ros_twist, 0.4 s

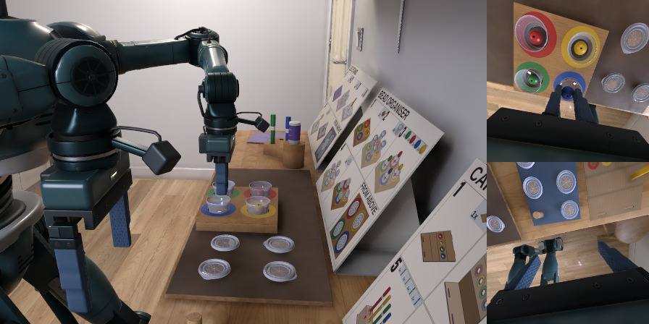R 315 -334 979, 1 1 -100, 0 -100 -1, 110. L 393 108 891, 0 0 -100, 0 -100 0, 23. Base. Camera 499 -728 1240, -7 94 -33, 100 7 0

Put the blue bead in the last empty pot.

right_twist: {linear: {x: 0.000, y: 0.000, z: 0.000}, angular: {x: 0.00, y: 0.00, z: 0.00}}
right_gripper: {position: 0.110}
left_twist: {linear: {x: -0.015, y: -0.013, z: -0.012}, angular: {x: 0.00, y: 0.00, z: 0.00}}
left_gripper: {position: 0.018}
cmd_vel: {linear: {x: 0.000, y: 0.000}, angular: {z: 0.000}}
